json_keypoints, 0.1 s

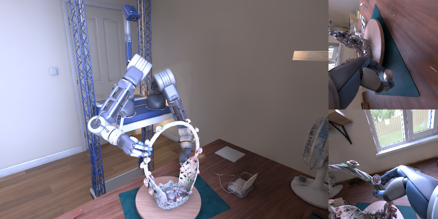R 750 -321 324, 39 82 -42, 90 -43 1, 18, tips 11 20 104, 20 47 106, 5 54 105, -9 35 51. L 677 -5 54, 41 21 -89, -25 96 11, 17, tips 13 -19 104, 13 -58 105, 5 -38 54, -8 -35 49. Camera 1270 -669 678, -74 61 -30, 64 77 0
{"right": {"points": [702.7, -418.7, 375.0, 732.4, -312.4, 324.3, 767.0, -328.9, 324.5], "thumb": [11.3, 19.9, 104.4], "index": [19.6, 47.4, 106.0], "middle": [5.1, 54.2, 104.8], "ring": [-8.5, 34.7, 50.9]}, "left": {"points": [628.0, -30.3, 161.2, 672.1, 12.5, 56.6, 681.2, -22.6, 52.4], "thumb": [12.9, -18.7, 104.3], "index": [12.8, -58.0, 105.0], "middle": [5.4, -37.6, 54.3], "ring": [-8.2, -34.7, 48.8]}}

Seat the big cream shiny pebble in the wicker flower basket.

{"right": {"points": [702.7, -419.0, 375.4, 738.9, -315.8, 324.7, 760.2, -326.0, 324.8], "thumb": [14.3, 22.9, 104.4], "index": [19.2, 43.6, 104.4], "middle": [5.2, 54.2, 104.8], "ring": [-8.5, 34.7, 50.8]}, "left": {"points": [626.7, -74.8, 184.7, 672.6, -38.6, 79.4, 677.6, -58.9, 76.7], "thumb": [13.4, -25.9, 103.0], "index": [13.6, -52.2, 103.8], "middle": [5.5, -37.7, 54.2], "ring": [-8.2, -34.3, 49.0]}}
